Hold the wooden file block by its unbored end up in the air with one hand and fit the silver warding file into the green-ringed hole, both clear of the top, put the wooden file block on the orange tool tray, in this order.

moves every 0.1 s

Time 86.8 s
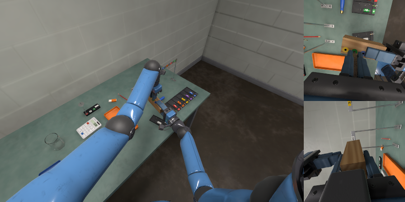C549 R506663390441493581501600509046e547650264 L500652393503599512564508423011e470602311

hold
hold
hold
R500502500499501500500 L500497499499500500510
R500500500500501500500 L500499499499500500519
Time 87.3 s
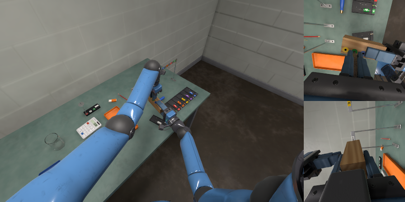C549 R506663390442493581501600509046e547650264 L500652393503599511564507423011e470602311

hold
L500500499500500500500
hold
L500499499500501500537
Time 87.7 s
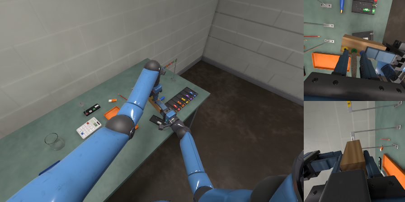C549 R506663390442494581501600509046e547650264 L500652392503599511563507423037e470602311

L500496499500508501500
R500499499501500501500 L500494499501516502500
L500496499501527503500
R500499500 L500499499501536504500
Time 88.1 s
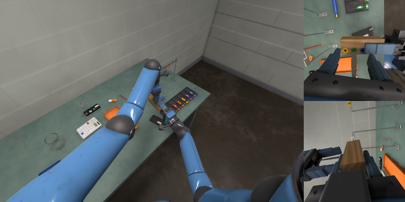C549 R506663390442493581501600510046e547650264 L500651392502599511536510407067e470602311

L500499500501539504500
L500499500501540505500
L500500500501540505500
L500500499501540504500
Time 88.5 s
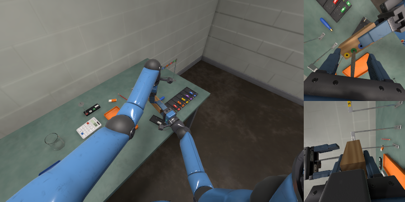C549 R506663390442493581501600510046e547650264 L500651392502599511475512404067e470602311

L500499499501540504500
L501498498501538505500
L506495493500527504500
L511492487499517502500
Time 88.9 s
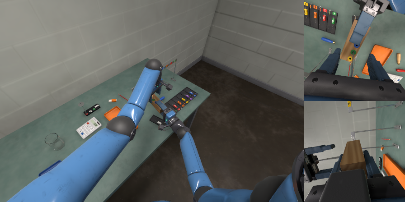C549 R506663390442493581501600510046e548650264 L502649390502599511433509426067e471603311

L515493483499514502500
L517499481499514502500
L518511482500512502500
L517523486500508502500
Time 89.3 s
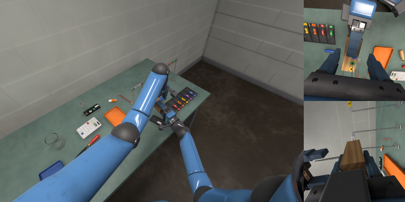C549 R506663390442493581501600510046e547650264 L509652383501599510420507441067e474607307

L513532492500504501500
L507535497500501500486
L503527500
L500514501
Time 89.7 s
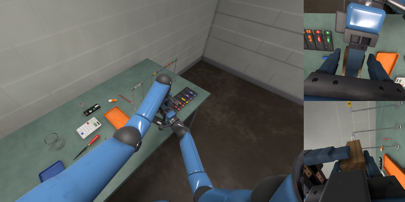C549 R506663390442493581501600510046e547650264 L512664382501600510419506442067e476609304

L500505500
R500499499
hold
L500499500500500500478
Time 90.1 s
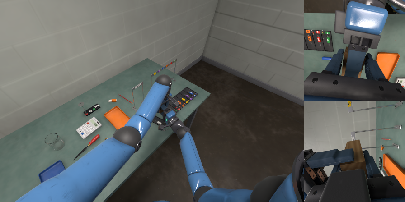C549 R506663390442492581501600510046e547650264 L512665382501599510419507442047e476609304

L499500500
hold
hold
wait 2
R501499500500500500518
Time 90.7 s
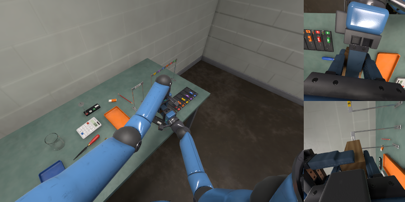C549 R506663390442493581501600510046e547650264 L512665382501599510419507442045e476609304

hold
hold
hold
hold
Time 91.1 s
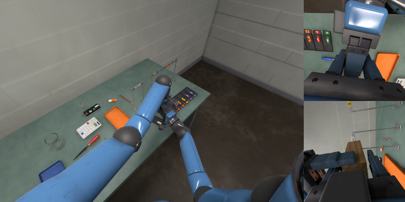C549 R506663390442493581501600510064e547650264 L512666382501600510419506442044e476609304

hold
R502500496 L499498502
R505500491 L495498508
R509501486 L490497514
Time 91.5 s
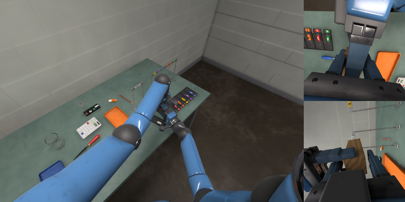C549 R508663387442493581501600509064e548650263 L510665384501600510419506442044e475608306

R513502481 L487497518
R514501480 L486498510500500500500
R512501483 L487501491500499500500
R511501484 L481507475499498500500
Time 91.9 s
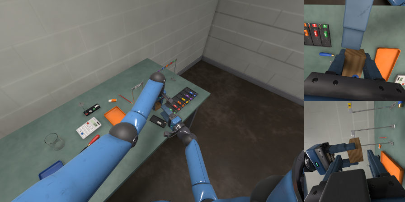C549 R514664379442493581501600509064e548651254 L504666384501600509419506441044e473607307

R513501480 L470513469498497500500
R513501480 L461518469497496501500
R510501485 L458522473497495501500
R506500492 L456524478497495501500
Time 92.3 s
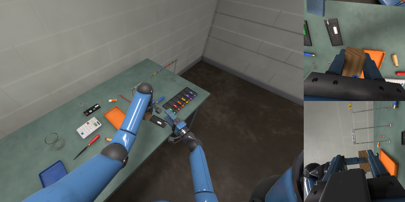C549 R519665373442493581501600509064e549651248 L488674373500600506423504436044e463625296

R502500497 L455526483497495500500
L455527488497496500500
L456528492497496501500
L458530498498496501500
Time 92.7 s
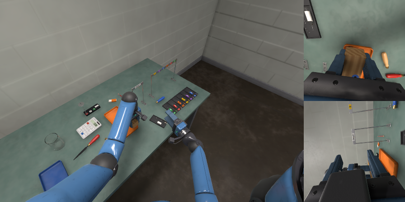C549 R519665372442493581501600509064e548651246 L468687368500600501427501431044e453633289

L462533507499497501500
L470530513
L482521516
L493511514
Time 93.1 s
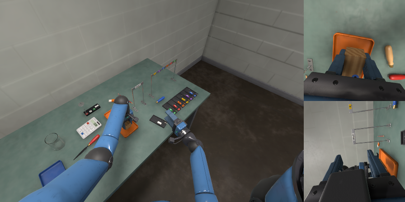C549 R519665372442493581501600509064e549651246 L457698373500600499429499430044e449630294

L499503507
L501499501500500500500
hold
hold
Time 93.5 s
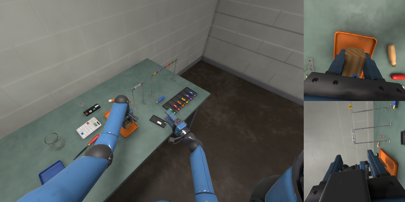C549 R519665372442493581501600510064e548651247 L457699374500600499429499430044e448628296

L500506500501500500500
L501512500
L501516500
L500516501501500500500
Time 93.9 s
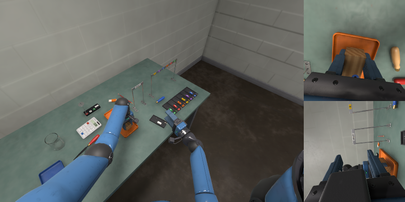C549 R519665372442493581501600509064e548651246 L457705374500600500429500430044e449627297

L500512500
L500507500
L500504500
L500503500
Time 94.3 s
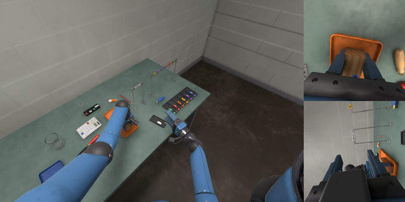C549 R519665372442493581501600509064e548651246 L457708374500600501429500430044e449626298

hold
L500500500
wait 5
L500501500
hold
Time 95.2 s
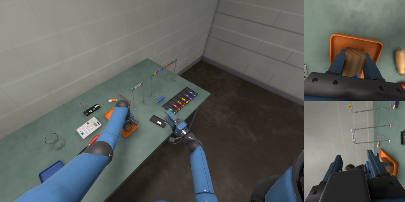C549 R519665372442493581501600509064e548651247 L457708375500600500429500430044e449626299

hold
L500501500500500500515
hold
hold
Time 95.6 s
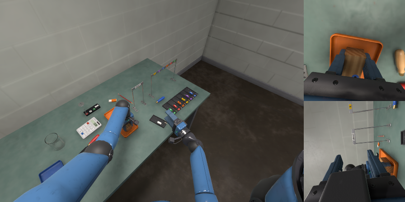C549 R519665372442493581501600510064e548651247 L457708375500600500429500430051e449625299

hold
hold
hold
L500497499500500500514
L501490498
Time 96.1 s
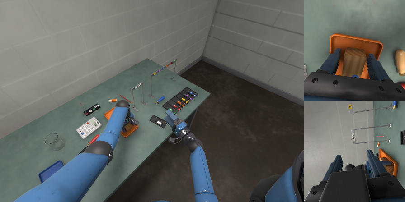C549 R519665372442493581501600509064e548651246 L457708374500600500429500430073e449626298

L502481498
L505470495
L508464492
L511463488
